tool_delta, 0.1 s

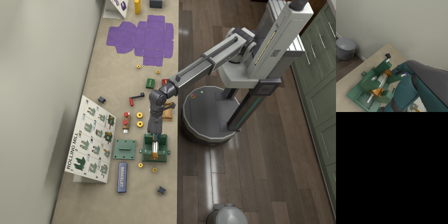R 13 1170 494, -6 99 10, 0 10 -99, 92, tips 15 -6 122, 24 101 120, 6 102 123, -9 31 79, -18 32 71. Base. Camera 1370, 6 88 47, 100 -6 0

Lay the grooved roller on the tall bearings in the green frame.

R500484490500500513482t500510500i500491502m500489500r500500499l500500500 B500500500
